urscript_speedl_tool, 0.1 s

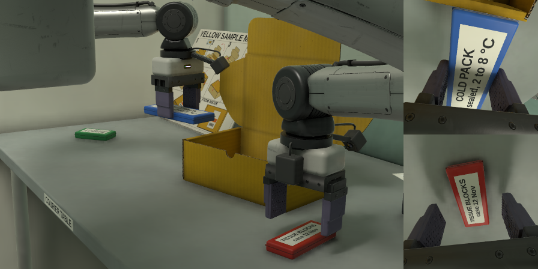R 141 294 771, 0 100 0, 73 0 -69, 81. L -46 216 1152, 0 100 0, -72 0 -69, 57. Base. Camera 336, 0 23 97, 100 0 0

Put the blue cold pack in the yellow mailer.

speedl(in_tool([0.000, 0.000, 0.000, 0.00, 0.00, 0.00]), a=5) # right
rq_move(36) # right
speedl(in_tool([0.234, -0.026, -0.002, 0.01, -0.01, -0.05]), a=5) # left
rq_move(126) # left
set_base([0.000, 0.000, 0.00])
